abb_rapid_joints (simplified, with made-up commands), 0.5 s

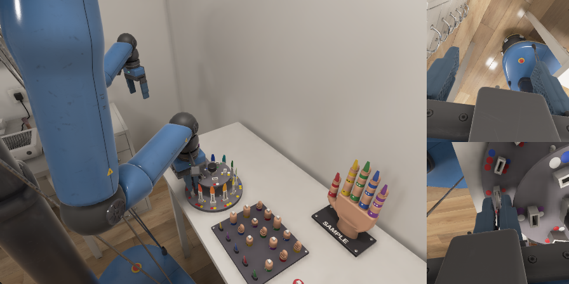R joints -24 -20 110 0 -90 -51, 287 -122 65, 0 0 -100, 97 -26 0, 10. L joints 30 11 98 0 -109 -25, 444 425 173, 0 0 -100, 9 -100 0, 94. Torso joints 814. Base. Camera -40 -596 634, 55 60 -58, 71 -70 -5
T_ROB_R: MoveAbsJ [-24.3,-20.1,110.2,0.1,-90.2,-50.6], v10, fine, tool0;
T_ROB_R: g_MoveTo 10.2;
T_ROB_L: MoveAbsJ [29.9,11.2,97.6,-0.1,-108.7,-25.0], v10, fine, tool0;
T_ROB_L: g_MoveTo 93.7;
Set_torso [813.8];
Set_base [0.0,0.0,0.0];

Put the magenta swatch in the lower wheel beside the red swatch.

T_ROB_R: MoveAbsJ [-24.5,-20.5,118.2,0.1,-97.8,-50.4], v100, fine, tool0;
T_ROB_L: g_MoveTo 94.0;
Set_base [-0.1,0.0,0.0];
